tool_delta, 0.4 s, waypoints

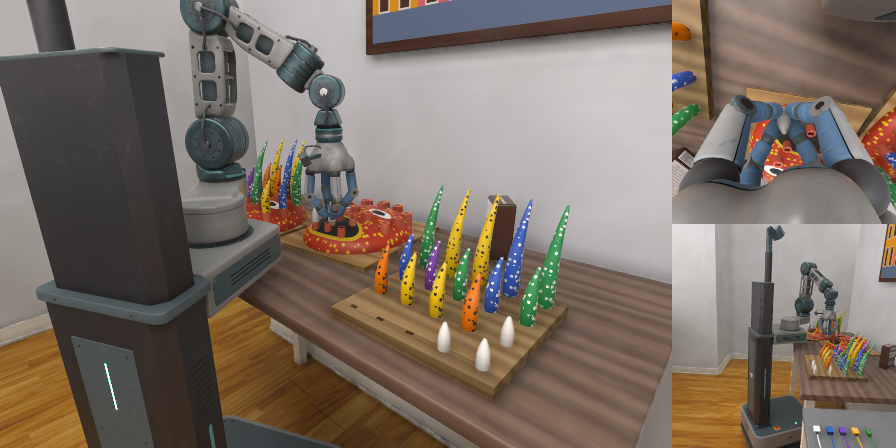R -19 266 891, 0 100 -1, -25 1 97, 12, tips 0 -15 156, 15 0 157, 0 15 156, -16 0 156. Base. Camera 1203, -1 32 95, 100 3 0

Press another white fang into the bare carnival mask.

R488583494498500498488t500519489i468500478m500470480r530500480
